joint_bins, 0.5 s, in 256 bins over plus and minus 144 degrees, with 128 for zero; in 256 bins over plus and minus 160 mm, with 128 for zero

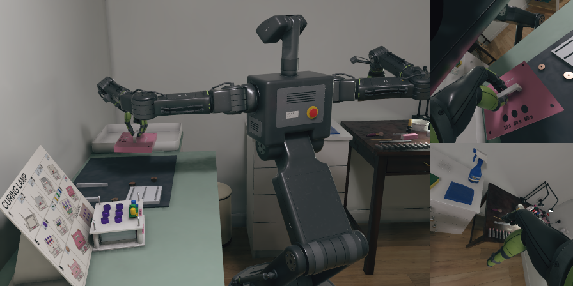R joints 85 130 -64 125 82 -76 39, 220 -564 258, 2 -1 -100, 74 -67 2, 96, tips 15 -12 123, 21 106 124, 4 106 125, -13 107 122, -28 104 102. L joints 80 81 -73 66 119 -115 -115, 337 531 170, 1 0 -100, 33 94 0, 11, tips 15 -33 124, 23 -58 126, 6 -59 125, -10 -42 57, -22 -41 52. Torso joints 382. Base. Camera -1326 801 661, 89 -33 -31, -35 -94 -2

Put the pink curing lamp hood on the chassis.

128 128 128 128 128 128 128 255 128 128 128 128 128 128 128 128 128 128 128 128 128 128 128 129 128 127 128 128 128 128 0 128 128 128 128 128 128 128 128 128 128 128 128 128 128 128 128 128 128 128
